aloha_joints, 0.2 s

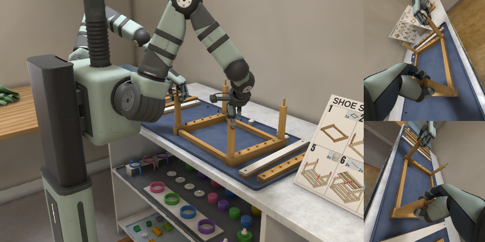R joints 159 4 -43 131 -54 -22 -69, 376 -260 159, 1 1 -100, 60 80 1, 20, tips 13 23 104, 20 56 106, 6 55 106, -9 36 47. L joints 147 36 45 133 24 -6 -51, 390 66 159, 0 1 -100, -53 85 1, 19, tips 13 -24 104, 20 -55 105, 6 -56 105, -8 -36 47. Torso joints 677. Base. Camera -428 -1072 634, 55 75 -38, 80 -60 -2
[2.559, 0.628, 0.779, 2.318, 0.427, -0.113, -0.894, 0.23, 0.013, -0.024, 0.104, 0.020, -0.055, 0.105, 0.006, -0.056, 0.105, -0.008, -0.036, 0.047, 2.775, 0.066, -0.748, 2.292, -0.949, -0.382, -1.213, 0.24, 0.013, 0.023, 0.104, 0.020, 0.056, 0.106, 0.006, 0.055, 0.106, -0.009, 0.036, 0.047, 0.677, 0.000, 0.000, 0.000]

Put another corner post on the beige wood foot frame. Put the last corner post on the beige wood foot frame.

[2.553, 0.634, 0.775, 2.312, 0.419, -0.118, -0.927, 0.05, 0.013, -0.038, 0.099, 0.018, -0.048, 0.103, 0.005, -0.049, 0.103, -0.008, -0.037, 0.047, 2.766, 0.070, -0.742, 2.272, -0.950, -0.405, -1.214, 0.25, 0.013, 0.023, 0.104, 0.019, 0.056, 0.105, 0.006, 0.056, 0.105, -0.009, 0.036, 0.047, 0.677, 0.000, 0.000, 0.000]
